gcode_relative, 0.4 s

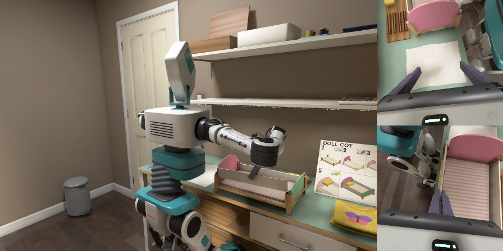R 216 -338 145, -2 46 -89, 100 5 0, 5. L 330 120 177, 0 -42 -91, -100 0 0, 128. Base. Camera -780 -841 610, 72 67 -18, 67 -74 -4

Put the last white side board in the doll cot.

T1 G91 G1 X0.3 Y-1.9 Z-20.7 A1.9 B0.1 C0.0 S0.2
